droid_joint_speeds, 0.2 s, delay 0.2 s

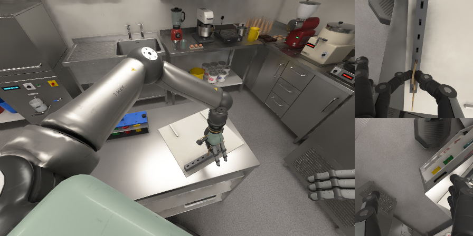R joints -17 129 29 136 -66 30 68, 378 -306 366, 0 0 -100, 0 100 0, 126, tips 0 -75 145, 23 74 147, 0 74 147, -23 74 147. L joints 97 11 -123 85 -57 12 40, 537 42 113, -5 -6 -100, 58 81 -7, 0, tips 0 9 144, 23 -87 141, 0 -7 146, -23 -85 142. Torso joints 924. Base. Head 25 47. Camera 128 32 750, 61 29 -74, 43 -90 0

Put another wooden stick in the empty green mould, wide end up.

[0.00, 0.01, 0.01, 0.00, 0.00, 0.00, 0.01, 0.00, 0.000, 0.000, 0.000, 0.000, 0.000, 0.000, 0.000, 0.000, 0.000, 0.000, 0.000, 0.000, 0.28, 0.32, 0.08, 0.31, -0.17, 0.12, -0.12, 1.00, 0.000, 0.000, 0.000, 0.000, 0.009, 0.005, 0.000, 0.000, 0.000, 0.000, 0.010, 0.006, -0.001, 0.000, 0.000, 0.00, 0.00, 0.00]
